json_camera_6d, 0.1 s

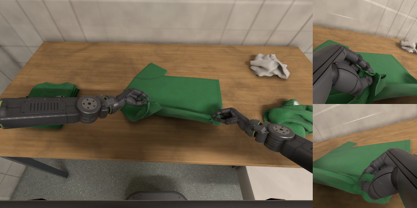R 236 59 604, -86 22 45, 7 -84 53, 0, tips 10 40 101, 15 50 105, 3 51 106, -11 45 102, -23 46 92. L -41 -6 572, 86 35 36, -12 84 -53, 0, tips 14 -39 102, 21 -51 106, 3 -52 106, -11 -44 103, -24 -46 92. Base. Head 0 55. Camera 1395, 0 -57 -82
{"right": {"position": [0.236, 0.059, 0.604], "rotation": [-0.499, -0.492, -0.714, 0.068, -0.843, 0.533], "gripper": 0.000, "thumb": [0.010, 0.040, 0.101], "index": [0.015, 0.050, 0.105], "middle": [0.003, 0.051, 0.106], "ring": [-0.011, 0.045, 0.102], "little": [-0.023, 0.046, 0.092]}, "left": {"position": [-0.041, -0.006, 0.572], "rotation": [0.487, -0.419, -0.766, -0.120, 0.837, -0.534], "gripper": 0.000, "thumb": [0.014, -0.039, 0.102], "index": [0.021, -0.051, 0.106], "middle": [0.003, -0.052, 0.106], "ring": [-0.011, -0.044, 0.103], "little": [-0.024, -0.046, 0.092]}, "base": [0.000, 0.000, 0.000], "head": [-0.001, 0.960]}

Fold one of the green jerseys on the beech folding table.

{"right": {"position": [0.237, 0.053, 0.609], "rotation": [-0.476, -0.573, -0.667, 0.113, -0.792, 0.599], "gripper": 0.001, "thumb": [0.017, 0.061, 0.089], "index": [0.016, 0.033, 0.098], "middle": [0.004, 0.040, 0.101], "ring": [-0.011, 0.045, 0.102], "little": [-0.023, 0.046, 0.092]}, "left": {"position": [-0.039, -0.016, 0.582], "rotation": [0.490, -0.498, -0.716, -0.071, 0.795, -0.602], "gripper": 0.000, "thumb": [0.016, -0.061, 0.089], "index": [0.017, -0.033, 0.098], "middle": [0.004, -0.041, 0.101], "ring": [-0.011, -0.044, 0.103], "little": [-0.024, -0.046, 0.092]}, "base": [0.000, 0.000, 0.000], "head": [-0.001, 0.961]}
